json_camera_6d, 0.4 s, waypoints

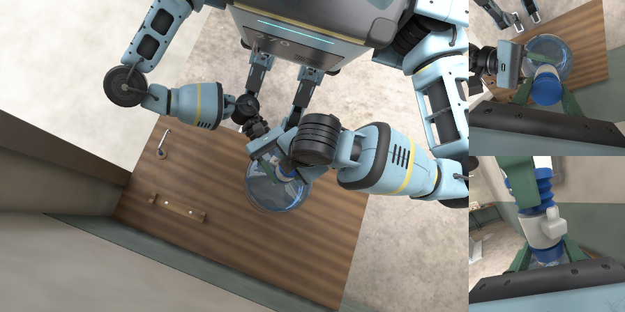R 139 46 741, 53 84 -7, -84 52 -15, 58. L 139 23 658, 0 24 97, 56 80 -20, 53. Base. Camera 1053, 0 -24 -97
{"right": {"position": [0.139, 0.046, 0.741], "rotation": [0.087, -0.141, -0.986, -0.843, 0.517, -0.148], "gripper": 0.058}, "left": {"position": [0.139, 0.023, 0.658], "rotation": [0.830, -0.542, 0.133, 0.558, 0.805, -0.202], "gripper": 0.053}, "base": [0.000, 0.000, 0.000]}

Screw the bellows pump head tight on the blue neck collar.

{"right": {"position": [0.139, 0.047, 0.743], "rotation": [0.090, -0.139, -0.986, -0.844, 0.515, -0.150], "gripper": 0.048}, "left": {"position": [0.140, 0.024, 0.658], "rotation": [1.000, -0.025, -0.002, 0.023, 0.968, -0.251], "gripper": 0.049}, "base": [0.000, 0.000, 0.000]}
